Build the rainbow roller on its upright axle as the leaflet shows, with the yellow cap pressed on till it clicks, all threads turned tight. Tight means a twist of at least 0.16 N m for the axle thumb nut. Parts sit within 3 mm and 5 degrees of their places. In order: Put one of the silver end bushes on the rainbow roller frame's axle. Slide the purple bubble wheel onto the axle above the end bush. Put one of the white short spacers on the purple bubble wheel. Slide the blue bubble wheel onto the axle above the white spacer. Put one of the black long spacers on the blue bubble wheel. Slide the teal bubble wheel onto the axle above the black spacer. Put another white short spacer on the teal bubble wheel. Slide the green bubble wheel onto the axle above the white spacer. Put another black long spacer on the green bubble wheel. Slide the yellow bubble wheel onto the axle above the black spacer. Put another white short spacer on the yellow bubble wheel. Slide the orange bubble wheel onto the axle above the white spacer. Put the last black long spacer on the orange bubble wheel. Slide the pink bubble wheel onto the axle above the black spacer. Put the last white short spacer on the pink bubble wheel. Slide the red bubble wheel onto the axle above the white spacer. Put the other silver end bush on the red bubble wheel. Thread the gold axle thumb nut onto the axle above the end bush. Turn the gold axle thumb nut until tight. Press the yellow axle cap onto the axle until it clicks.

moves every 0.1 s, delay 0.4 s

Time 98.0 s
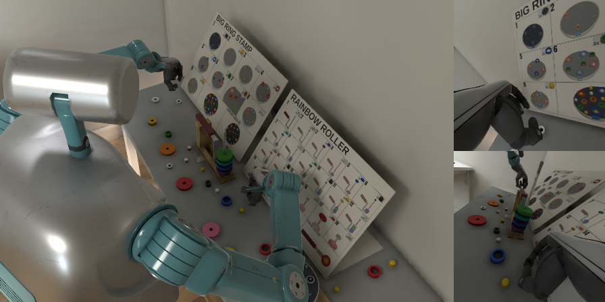C546 R519785478469595501502500600005t518532606i518561608m507544566e532748382 L462777586530595492472500404012t518472607i517434607m506456575e386721519

R486452519
R485452520
R484455521
R482466524
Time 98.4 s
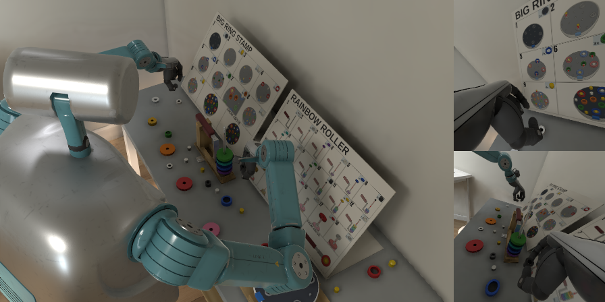C546 R513765486469595501502500600006t518532605i518561608m507544568e534742393 L462777586530595492472500404012t518472607i517434607m506456575e386721519

R480479526
R484492522
R490499515
R495501507
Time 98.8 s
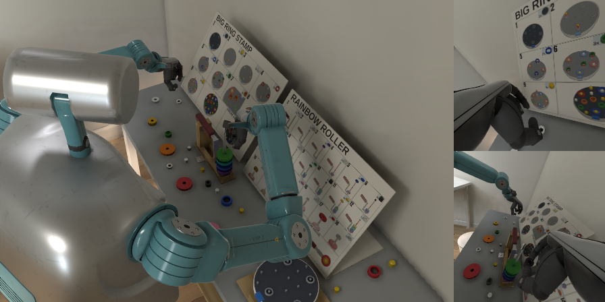C546 R507747494469595501502500600006t518532605i518561608m507544568e534735404 L462777586530595492472500404012t518472607i517434607m506456575e386721519

hold
hold
hold
R501504500
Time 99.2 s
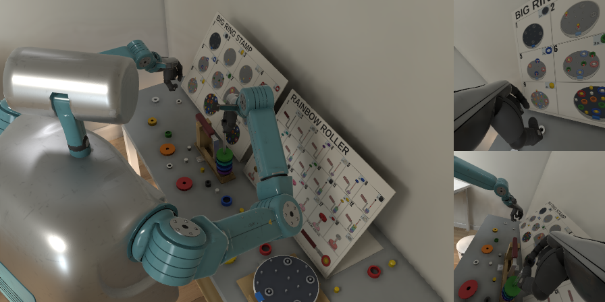C546 R501744502469595500502500600006t518532605i518561608m507544568e529730414 L462777586530595492472500404012t518472607i517434607m506456575e386721519

R502508500
R502510499
R501513499
R500525500
R500536500
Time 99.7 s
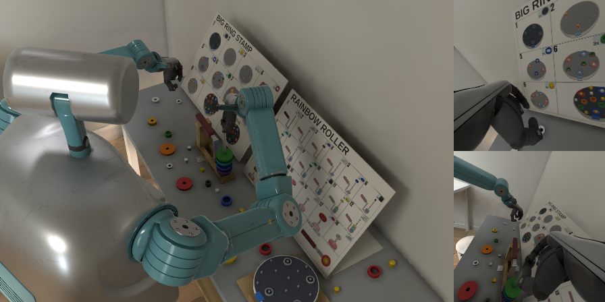C546 R501745502469595500502500600006t518532605i518561608m507544568e529730414 L462777586530595491472500404012t518472607i517434607m506456575e386721519

R500542500
R500543500
R500537500
R500528500
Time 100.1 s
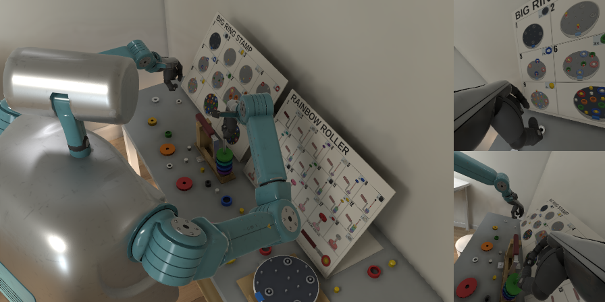C546 R502754502469595500502500600006t518532605i518561608m507544568e527736411 L462777586530595491472500404012t518472607i517434607m506456575e386721519

R500516500i500499500
R500506500t500499500i500501500
R500501500t500498500i500502500
Rt500497501i500502500
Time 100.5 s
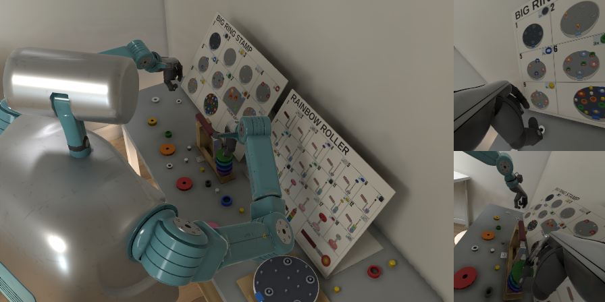C546 R502770502469595500502500600006t518532605i518561608m507544568e524742408 L462777586530595491472500404012t518472607i517434607m506456575e386721519

Rt500497500i500503500
Rt499496500i499504500
Rt499496501i499505500
R502499500t499497500
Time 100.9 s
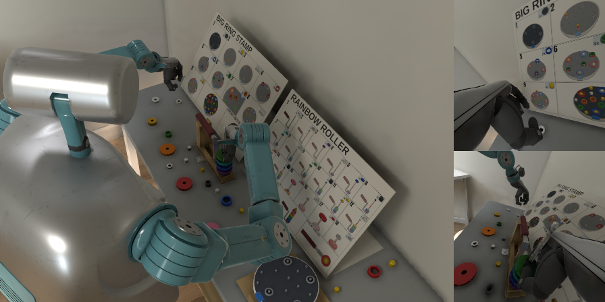C546 R502773502469595501502500600008t518531605i518562607m507544568e524742407 L462777586530595492472500404012t518472607i517434607m506456575e386721519

R507494500t500498500
R514489499t500496500i500504500m500500502
R523488492t499492501i499508500m500500504
R528492482500498500500t499490502i499511501m500500505
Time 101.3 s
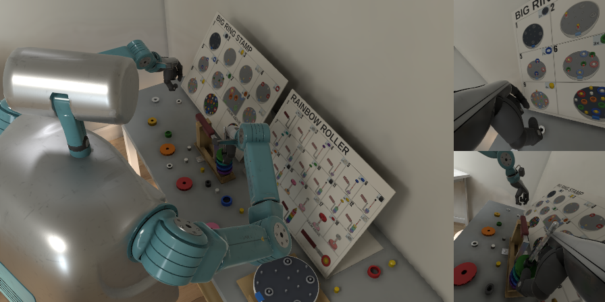C546 R502773502469595501502500600013t517527606i517565607m507544568e524742407 L462777586530595491472500404012t518472607i517434607m506456575e386721519

R519499467500496500500
R504507454500495500500m500500503
R496512447500495500500
R494513446500494500500e511509449
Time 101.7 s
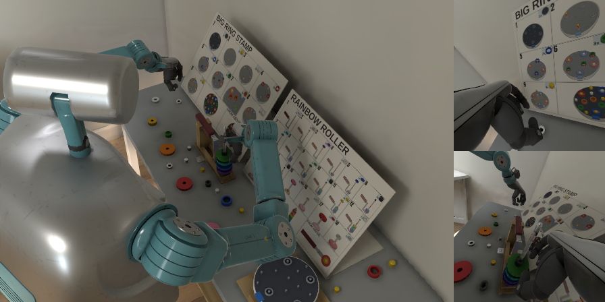C546 R509769500469595500501500600023t517521606i517573608m507544570e529740404 L462777586530595491472500404012t518472607i517434607m506456575e386721519

R494513446499494500500
R494513445499494501500
R494513445499494501500
R494513446499494501500
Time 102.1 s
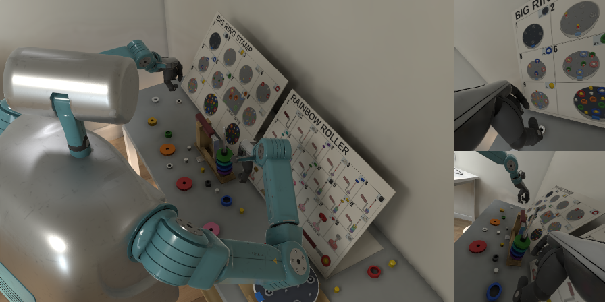C546 R511772480470595499494499600032t516515608i516579608m507544574e534745384 L462777586530595491472500404012t518472607i517434607m506456575e386721519

R493513446500494501500
R494514447500494500500
R495518455499495500500
R496523465499496501500
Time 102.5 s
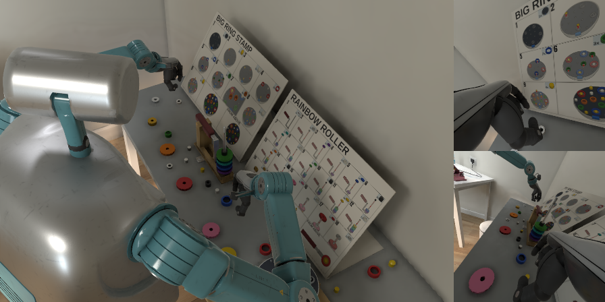C546 R508778456470595496486500599032t516515608i516579608m507544574e536744361 L462777586530595491472500404012t518472607i517434607m506456575e386721519

R498522480499497501500
R499517492500498500500
R500510499
R500504500
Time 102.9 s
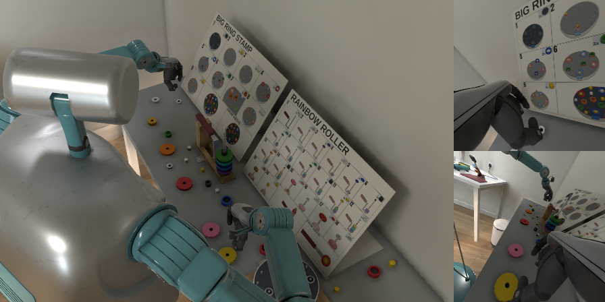C546 R506783437470595494479499598032t516515608i516579608m507544574e536740345 L462777586530595491472500404012t518472607i517434607m506456575e386721519

hold
hold
hold
R498505499
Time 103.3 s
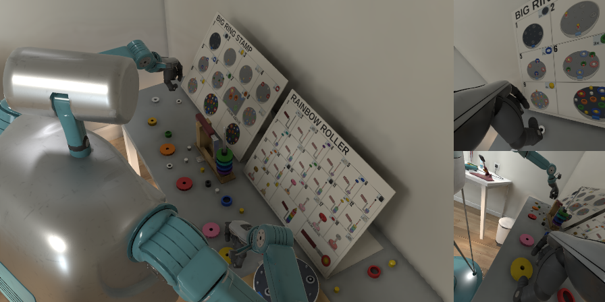C546 R505791431470595493476499597032t516515608i516579608m507544574e534739341 L462777586530595491472500404012t518472607i517434607m506456575e386721519

R496509499
R496510499
R497508499
R497508499
R497508499t500503499i500497499
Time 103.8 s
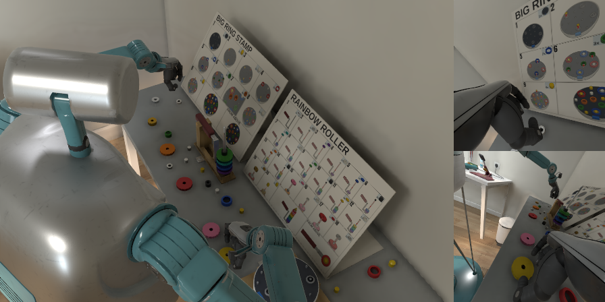C546 R504793431470595493476500597032t516515608i516579608m507544574e533740341 L462777586530595491472500404012t518472607i517434607m506456575e386721519

R498505500t500505499i500495499
R500504500
Rt500506500i500495500
Rt499502499i500499499
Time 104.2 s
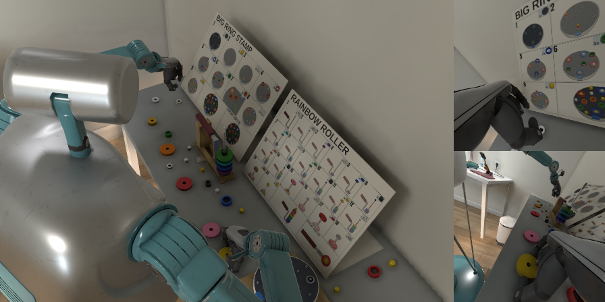C546 R503796431470595493476500597032t516515608i516579608m507544574e532741341 L462777586530595491472500404012t518472607i517434607m506456575e386721519

Rt499505499i500497499m500500497
hold
Ri501496499m500500497
Rt499504500m500500497
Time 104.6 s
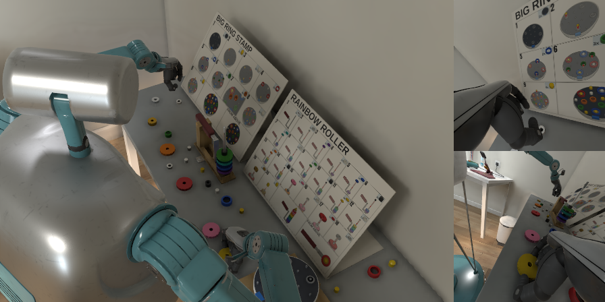C546 R503797431470595493476500597027t517518606i516575607m507544574e532741341 L462777586530595492472500404012t518472607i517434607m506456575e386721519

R500501500m500500497
R500497500
R500491501m500500497
R500480504
R499471508500501500500m500500497
R499465521500503500500
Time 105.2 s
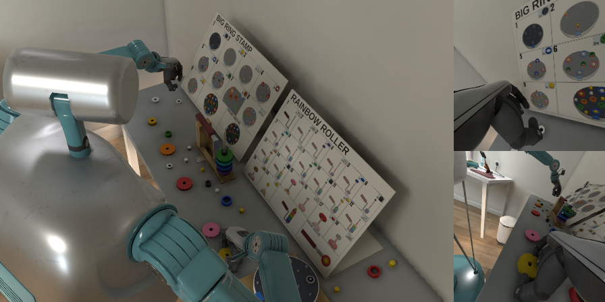C546 R503797431470595493476500597026t517519606i517575607m507544569e532741341 L462777586530595491472500404012t518472607i517434607m506456575e386721519

R499463534500504500500m500500497
R498462540500505500500
R498462541500505500500
R498463541500505501500t501504499m500501499
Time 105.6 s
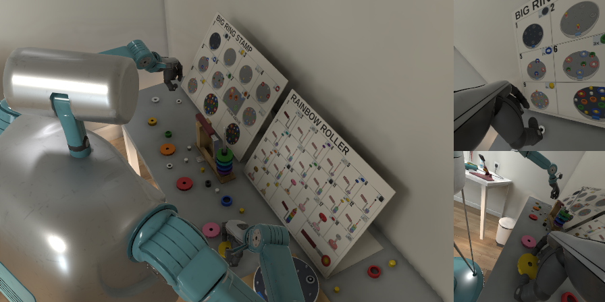C546 R503789432470595493476500597026t516519607i517575607m507544566e534740342 L462777586530595492472500404012t518472607i517434607m506456575e386721519

R498463542500505500500
R498463542500506500500
R498463542500506500500
R498463542501505500500
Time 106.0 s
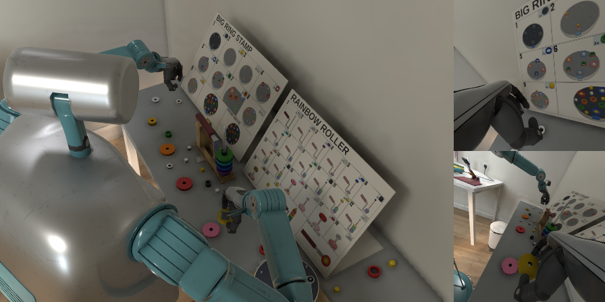C546 R502771451470595495484500599026t516519607i517575607m507544563e537744364 L462777586530595492472500404012t518472607i517434607m506456575e386721519

R498464542501505500500
R498471546500505500500
R497479549500505500500
R497490549501504500500
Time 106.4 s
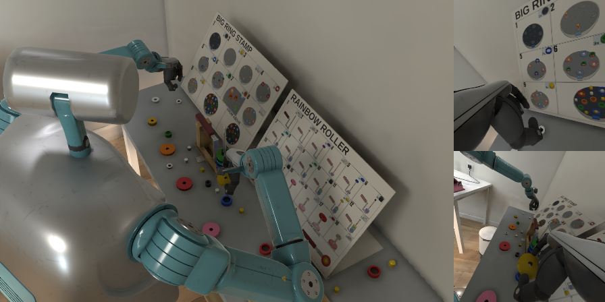C546 R502757467469595497492500600027t517519607i517575607m507545563e538742381 L462777586530595492472500404012t518472607i517434607m506456575e386721519

R498499544501503499500
R499503532
R500503520501501500500
R501502510
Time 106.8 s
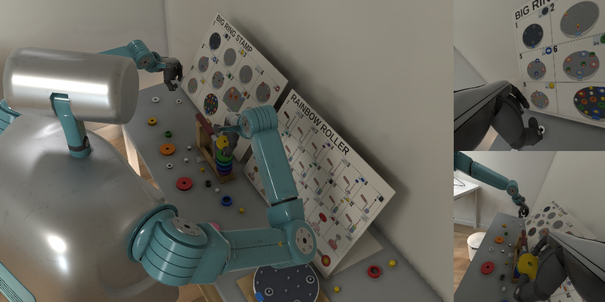C546 R501743490469595499499501600027t517519607i517575607m507545563e533732407 L462777586530595492472500404012t518472607i517434607m506456575e386721519

R500501503
hold
hold
R501504499
